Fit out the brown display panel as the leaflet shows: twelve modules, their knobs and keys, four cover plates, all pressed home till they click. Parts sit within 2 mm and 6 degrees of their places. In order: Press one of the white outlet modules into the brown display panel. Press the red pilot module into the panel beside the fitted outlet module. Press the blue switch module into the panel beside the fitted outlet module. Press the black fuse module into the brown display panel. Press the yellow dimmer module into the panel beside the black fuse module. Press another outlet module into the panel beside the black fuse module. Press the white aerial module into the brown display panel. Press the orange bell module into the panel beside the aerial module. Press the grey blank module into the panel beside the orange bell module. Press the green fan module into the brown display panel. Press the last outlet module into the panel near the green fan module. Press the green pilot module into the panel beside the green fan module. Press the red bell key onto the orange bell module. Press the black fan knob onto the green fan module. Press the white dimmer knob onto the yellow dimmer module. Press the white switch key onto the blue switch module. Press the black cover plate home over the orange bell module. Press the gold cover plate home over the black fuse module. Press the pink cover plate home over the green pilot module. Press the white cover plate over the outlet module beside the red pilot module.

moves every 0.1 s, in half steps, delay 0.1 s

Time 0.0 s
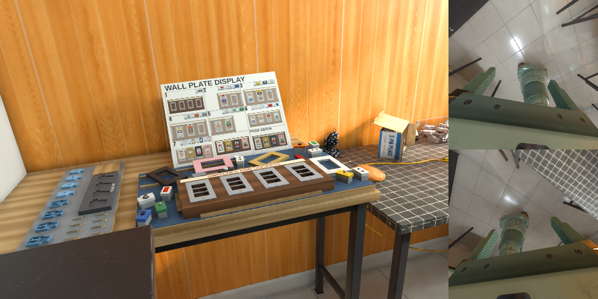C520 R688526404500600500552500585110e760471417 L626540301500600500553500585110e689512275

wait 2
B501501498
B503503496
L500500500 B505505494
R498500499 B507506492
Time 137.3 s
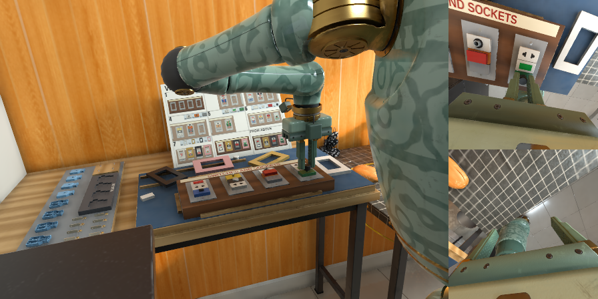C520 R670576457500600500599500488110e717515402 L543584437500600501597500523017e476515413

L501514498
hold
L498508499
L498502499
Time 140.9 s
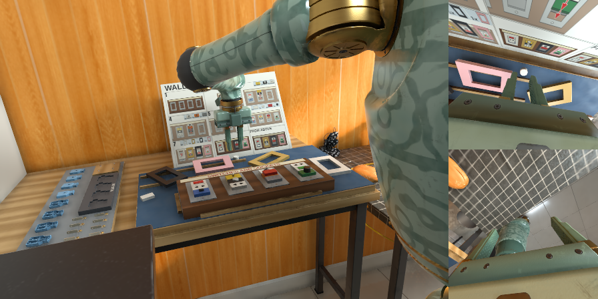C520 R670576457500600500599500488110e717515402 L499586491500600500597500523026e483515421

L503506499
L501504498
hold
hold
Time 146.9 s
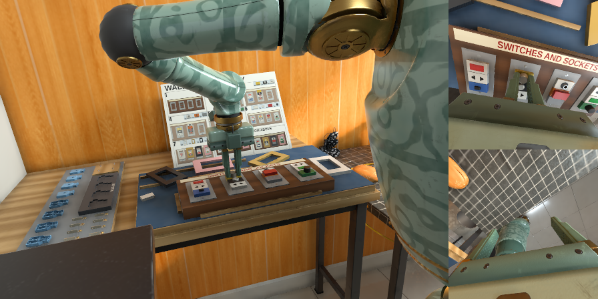C520 R670576457500600500599500488110e717515402 L495585437500600501597500523017e461497383

L499498497
hold
hold
L500498500
L500494500
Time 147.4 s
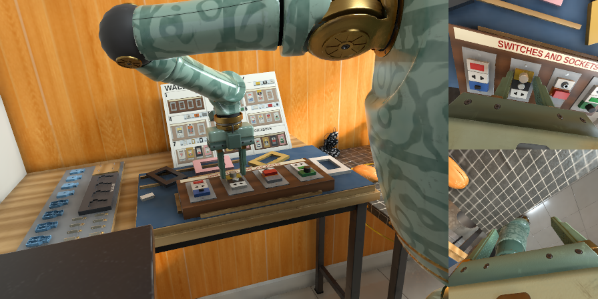C520 R670576457500600500599500488110e717515402 L495585437500600501597500523042e461497382

L496476500
L481460500500496500500
L443466498500490500500e495478465
L403482498500486500500e497480459
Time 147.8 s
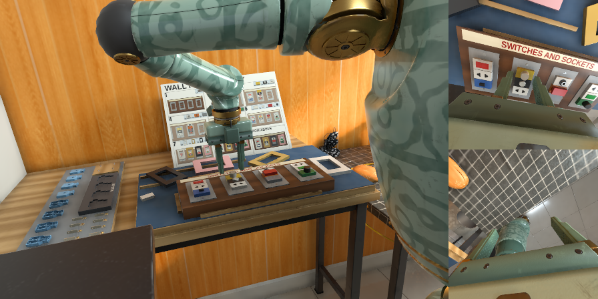C520 R670576457500600500599500488110e717515402 L494580437500600501597500524042e460495380

L383498498498482499500e498482464
L378508497500480500500e499492478
L378516497500480500500
L378520497500482500500
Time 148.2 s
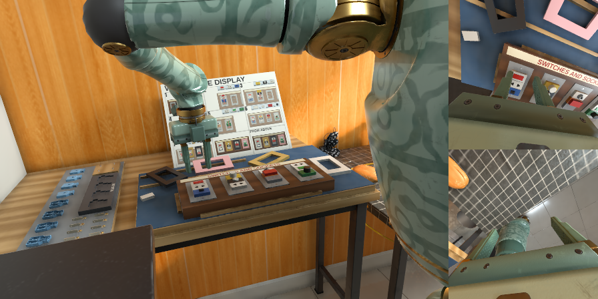C520 R670576457500600500599500488110e717515402 L471579436501600500593499537042e460491373

L381526497499482502500
L392530498501484503500
L417530499501488503500
L444528499501492503500
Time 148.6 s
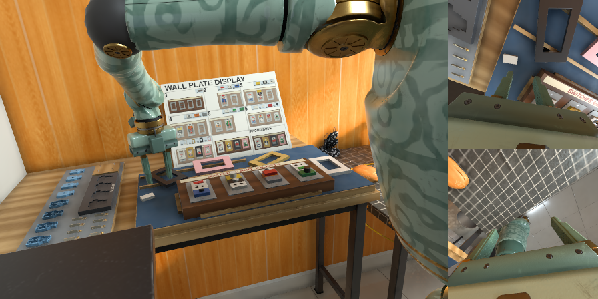C520 R670576457500600500599500488110e717515402 L445584436501600500587499549042e460493375

L472522500
L494516499499498502500
L501510498
L502506501500500500500
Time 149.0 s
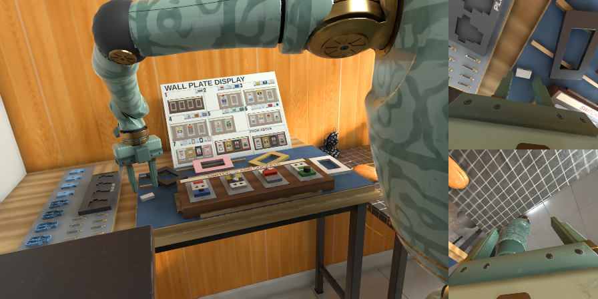C520 R670576457500600500599500488110e717515402 L438589436500600500585500552042e460496379

hold
hold
L501498498
hold
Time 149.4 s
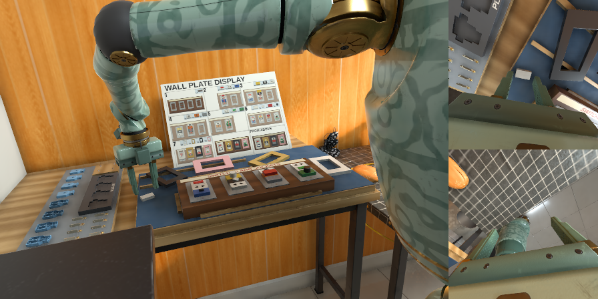C520 R670576457500600500599500488110e717515402 L438590436500600500585500552042e460496379

hold
hold
L500512500
L501524498
L501524498502500501500
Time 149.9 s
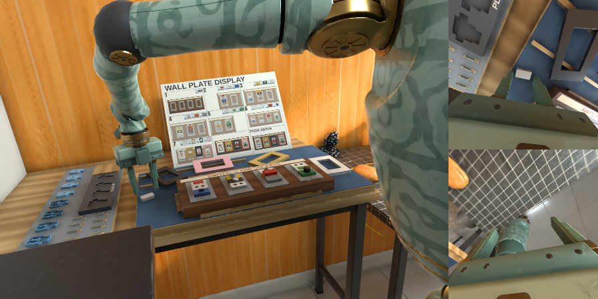C520 R670576457500600500599500488110e717515402 L438591436500600500585500552042e460496379

L498516499
L500508500
hold
hold
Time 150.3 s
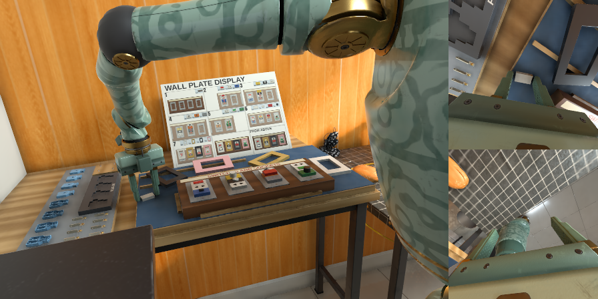C520 R670576457500600500599500488110e717515402 L438595436500600501585500552042e461498381

L501498498500500500480
hold
hold
L500500500
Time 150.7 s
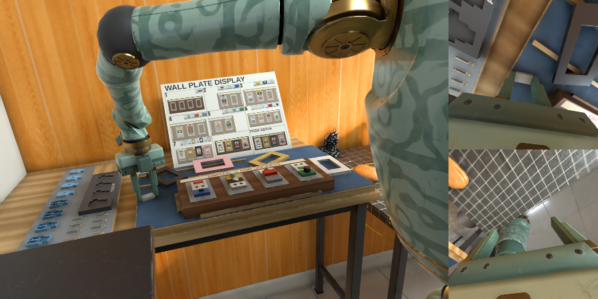C520 R670576457500600500599500488110e717515402 L438595436500600501585500552033e460497381

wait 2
L503496499
L515484495500504500500
L532468486500508500500
L555458474500512500500
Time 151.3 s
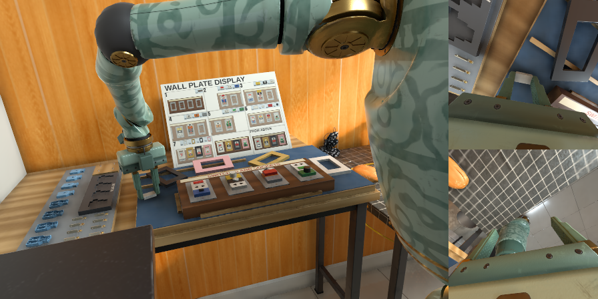C520 R670576457500600500599500488110e717515402 L440592435500600501586500550033e460497380

L576454466498518499500
L590454463499522497500e501470444
L595458461499522497500e504472451
L595464461499522497500e506472459
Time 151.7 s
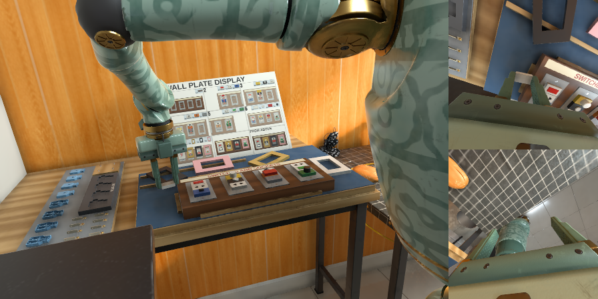C520 R670576457500600500599500488110e717515402 L457583428500600501592500538033e460489369

L590470463498522499500e505476468
L571484470498518499500
L550500479499512497500
L525512489
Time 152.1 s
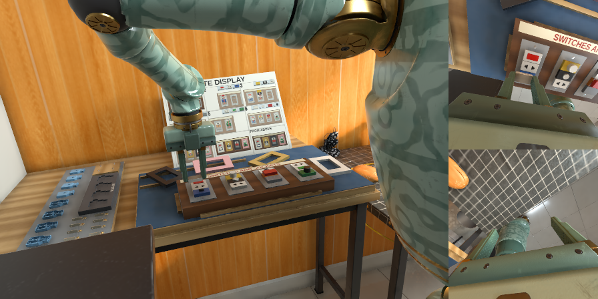C520 R670576457500600500599500488110e717515402 L474578421500600501597500525033e461484362

L509516496
L501514498
L498510499
L500506500
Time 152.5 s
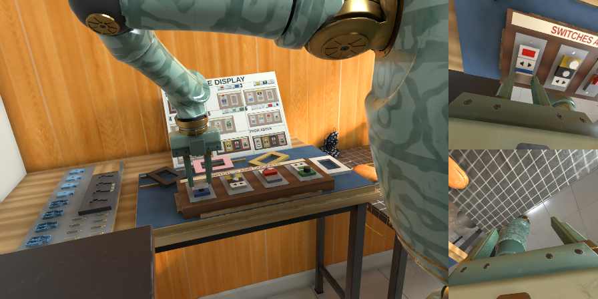C520 R670576457500600500599500488110e717515402 L476581420500600500597499523033e461485363

L500504500
L500502500
hold
hold
L501502498
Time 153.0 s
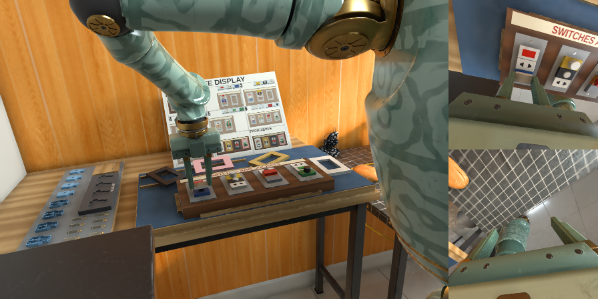C520 R670576457500600500599500488110e717515402 L476582420501600500597499523033e461485363

L499506497
L499510497
L501514498
L501514498
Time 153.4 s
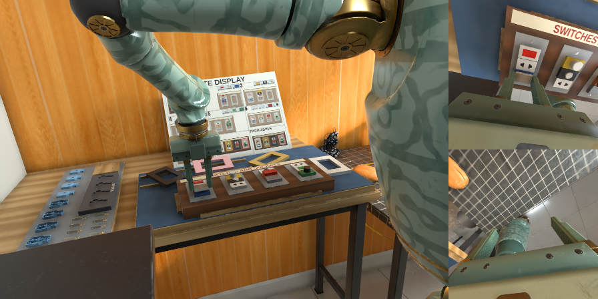C520 R670576457500600500599500488110e717515402 L476584420500600501597499523033e461485364

L500512500
L500512500
L500512500500500500500
L500508500
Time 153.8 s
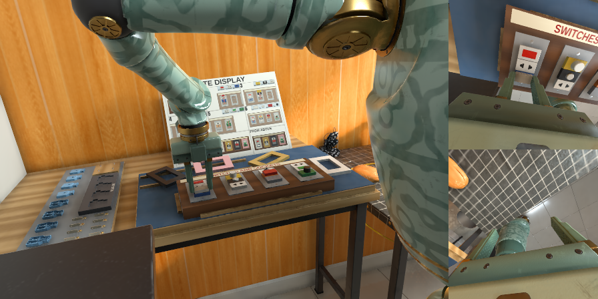C520 R671576457500600500599500488110e717515402 L476585420500600501597500524033e460486365

L501504498
hold
hold
hold
L500500500
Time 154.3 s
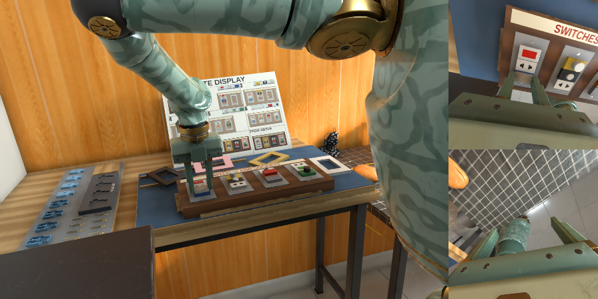C520 R670576457500600500599500488110e717515402 L476585420500600501597500524033e460486365

hold
hold
hold
L500500500500500500540
L500502500500500500540
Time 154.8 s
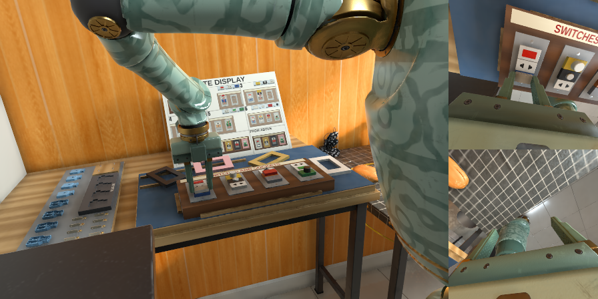C520 R670576457500600500599500488110e717515402 L476585420500600501597500524033e460486365

L501502498500500500529
hold
hold
hold
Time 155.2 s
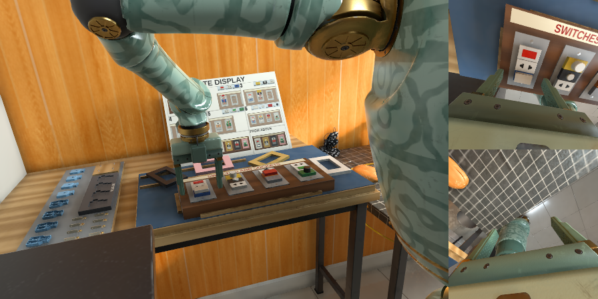C520 R670576457500600500599500488110e717515402 L476585420500600501597500524080e460486365

hold
L500498500
L494494506500498500500
L481488524500492500500
L466486549500484500500
L448490576500476500500
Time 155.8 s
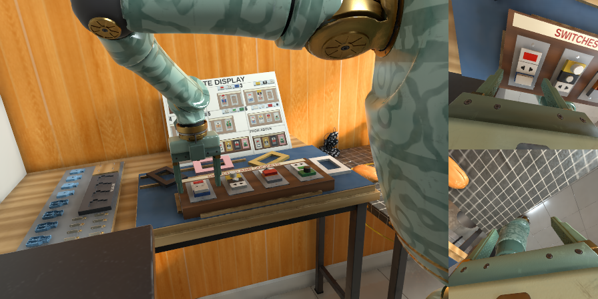C520 R670576457500600500599500488110e717515402 L474584422500600500597500526080e460486365

L433494593500470500500
L428500601502466501500
L428504601502466501500
L429510600502468501500
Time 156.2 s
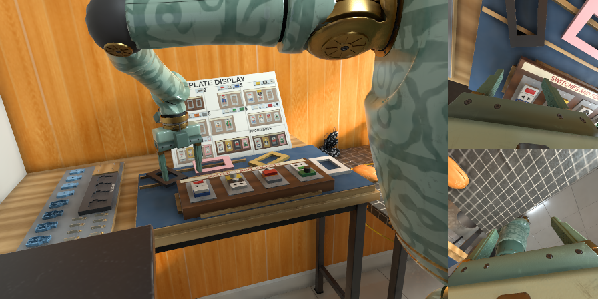C520 R670576457500600500599500488110e717515402 L461582441501600500589499546080e460493377

L438514589501470503500
L454518566501478503500
L469520540501486503500
L485518517
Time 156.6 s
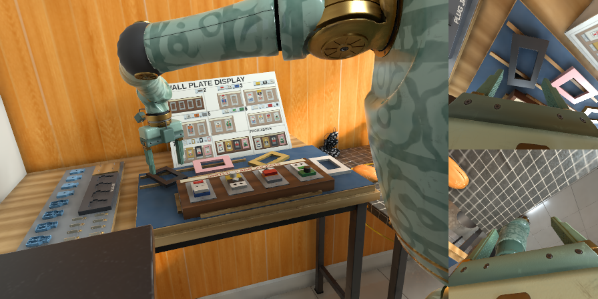C520 R670576457500600500599500488110e717515402 L448585459501600500577499563080e464504394

L495512504
L498508499
hold
hold
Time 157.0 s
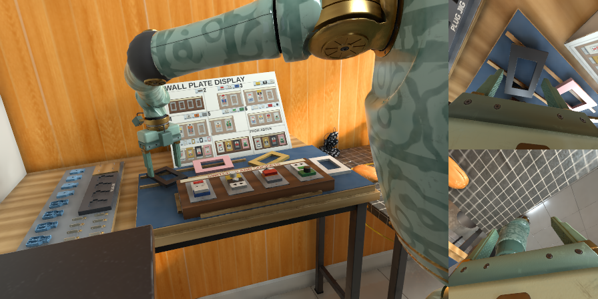C520 R670576457500600500599500488110e717515402 L446588462500600501576499565080e465507397

hold
hold
L501510498
L503520499501500498500
L503520499
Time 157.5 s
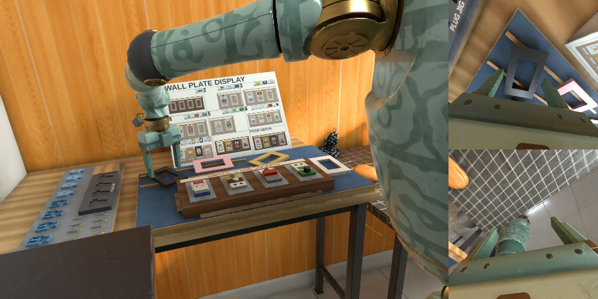C520 R670576457500600500599500488110e717515402 L446589462500600501576500565080e465507397

L502514501
hold
hold
hold
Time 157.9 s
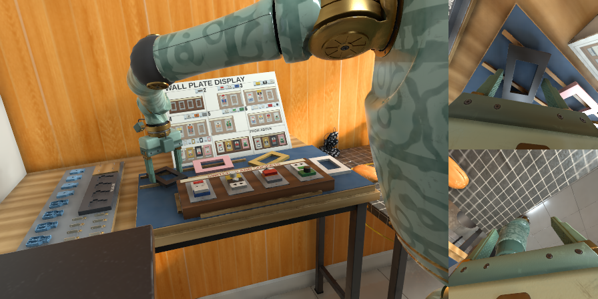C520 R670576457500600500599500488110e717515402 L447593462501600501576499565080e466509398

L499500497500500500480
hold
hold
L500498500
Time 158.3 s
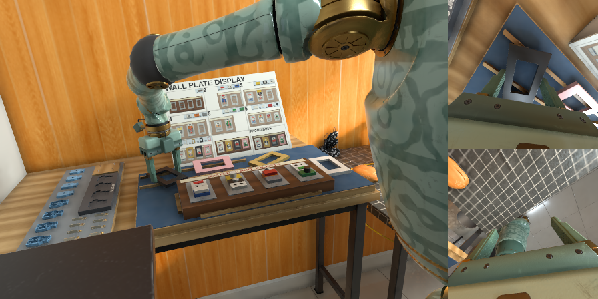C520 R670576457500600500599500488110e717515402 L447592462501600501576499565071e466508398

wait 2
L504484498
L509458496
L533442487499506502500
L574442474499514502500
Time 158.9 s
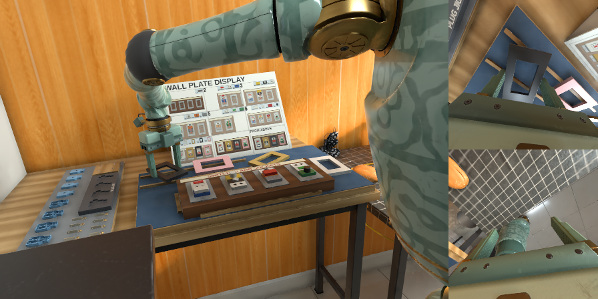C520 R670576457500600500599500488110e717515402 L448587461500600501576499565071e465506396

L606454463500520500500
L621466458499524497500
L623478457499524497500
L626486456498524499500
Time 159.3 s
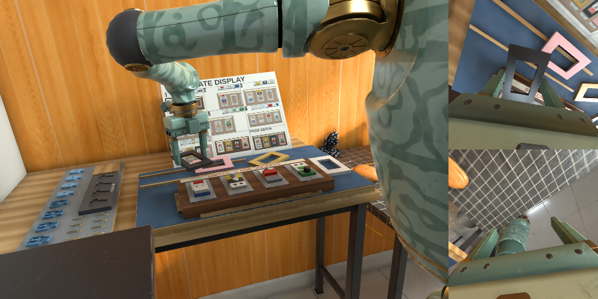C520 R670576457500600500599500488110e717515402 L471578453499600501585500553071e462499386

L627492455498524499500
L627496455499524497500
L626500456499524497500
L623504457498522499500
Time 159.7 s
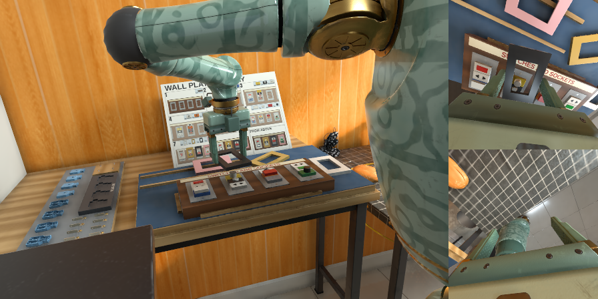C520 R670576457500600500599500488110e717515402 L497577444499600501593500537071e461498385

L609508462498520499500
L582514472499516497500e512524538
L551518481499510497500e508514526
L521518492
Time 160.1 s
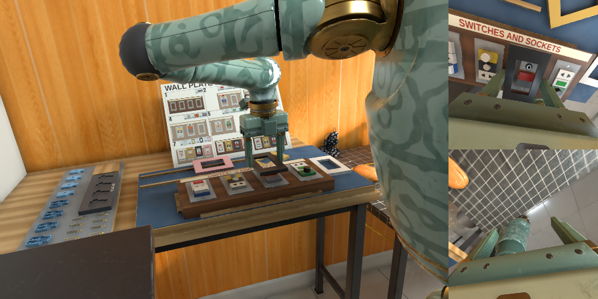C520 R670576457500600500599500488110e717515402 L518579437500600501597500524071e464504393

L505516496
L498512499
L498508499
L500504500
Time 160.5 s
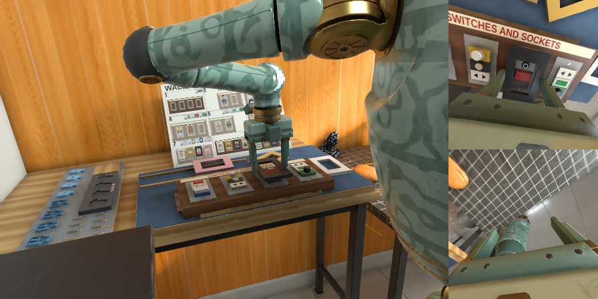C520 R670576457500600500599500488110e717515402 L519582437500600500597500523071e464505395

L500502500
hold
hold
hold
L500502500
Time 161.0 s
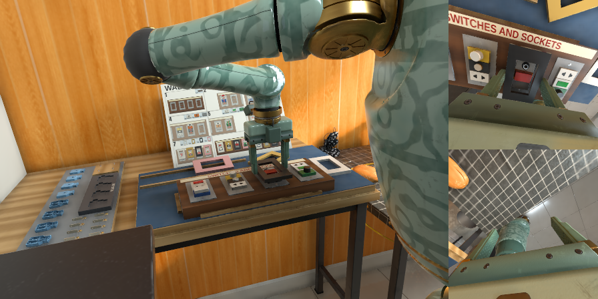C520 R670576457500600500599500488110e717515402 L519583437500600501597500523071e465506395

L498506499
L499510497
L501512498
L500514500
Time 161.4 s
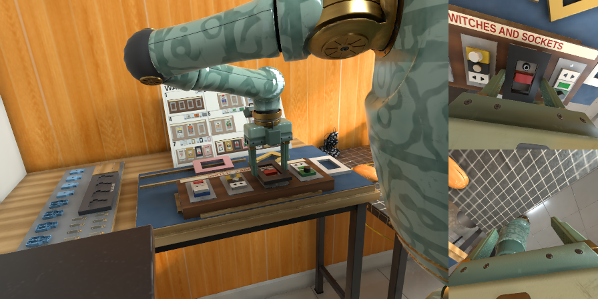C520 R670576457500600500599500488110e717515402 L519585437500600500597500523071e465506395

L500512500
hold
hold
hold
L500506500
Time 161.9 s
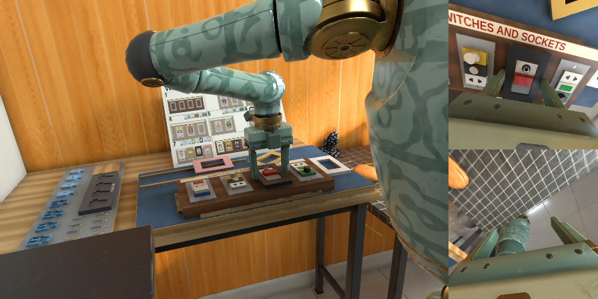C520 R670576457500600500599500488110e717515402 L519587437500600500597500523071e465507396

L500514500
L501518498
L501526498
L501526498
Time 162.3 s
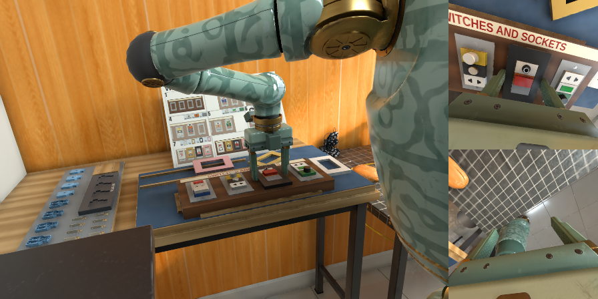C520 R670576457500600500599500488110e717515402 L519588437500600501597500523071e465507396

hold
L500514500
L500504500
L500502500
